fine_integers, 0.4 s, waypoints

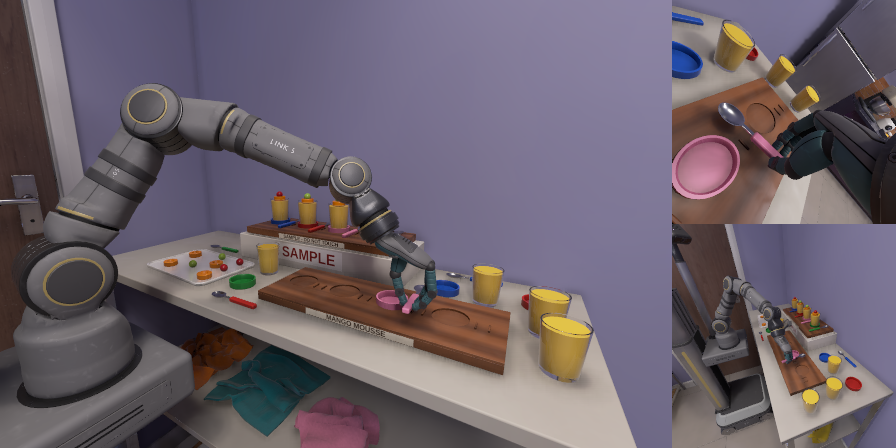R 360 -412 56, 0 1 -100, 8 -100 -1, 8, tips 12 28 104, 20 48 105, 5 48 105. Base. Camera -98 -551 283, 83 51 -21, 52 -85 0
35999,-41176,5615,-31322,-1217,25,771,1245,2776,10422,1990,4809,10481,483,4803,10493,0,0,0

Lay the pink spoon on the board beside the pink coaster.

36997,-41337,4888,-31431,13,-6,0,1345,3876,10122,1901,4341,10306,453,4328,10235,2,5,0
